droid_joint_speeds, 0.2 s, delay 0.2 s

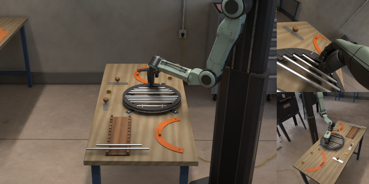R joints 89 9 87 -41 -68 61, -30 -558 76, -16 -12 -98, -78 -59 21, 14, tips 20 39 148, 31 72 149, 7 72 150, -13 52 67. Torso joints 803. Base. Camera 1795 726 1140, -71 -54 -45, -60 80 0

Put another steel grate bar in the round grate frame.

[-0.40, 0.06, 0.20, 0.03, -0.52, 0.12, 0.88, 0.000, 0.000, 0.000, 0.000, 0.005, -0.002, 0.000, 0.000, 0.000, 0.000, -0.001, 0.019, 0.000, 0.000, 0.000, 0.00]
